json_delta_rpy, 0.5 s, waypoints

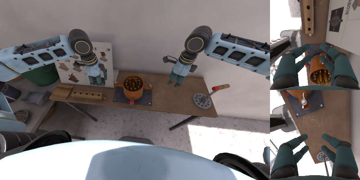R 452 -164 984, 1 1 -100, 95 -30 1, 36, tips 18 -26 131, 19 25 131, -19 26 131, -19 -25 131. L 413 234 970, 1 -1 -100, 100 0 1, 24, tips 19 20 131, 19 -20 131, -19 -20 131, -19 20 131. Base. Head 7 57. Camera 123 8 1370, 53 6 -84, 12 -99 0

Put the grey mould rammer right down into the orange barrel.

{"right": {"position": {"x": -3.9, "y": -183.3, "z": 25.3}, "rotation": {"roll": -0.5, "pitch": 0.1, "yaw": 26.9}, "thumb": {"thumb_x": 0.0, "thumb_y": -0.1, "thumb_z": 0.0}, "index": {"index_x": 0.0, "index_y": 0.8, "index_z": -0.3}, "middle": {"middle_x": 0.0, "middle_y": 0.6, "middle_z": 0.1}, "ring": {"ring_x": 0.0, "ring_y": -0.4, "ring_z": -0.3}}, "left": {"position": {"x": -52.6, "y": 88.7, "z": 36.4}, "rotation": {"roll": 0.5, "pitch": 0.5, "yaw": 29.6}, "grip": 0.22, "thumb": {"thumb_x": 0.0, "thumb_y": 0.9, "thumb_z": -0.1}, "index": {"index_x": 0.0, "index_y": 0.1, "index_z": 0.0}, "middle": {"middle_x": 0.0, "middle_y": -0.1, "middle_z": -0.1}, "ring": {"ring_x": 0.0, "ring_y": -0.3, "ring_z": -0.1}}, "base": {"forward": -0.1, "left": 0.0, "turn_left": 0.0}}
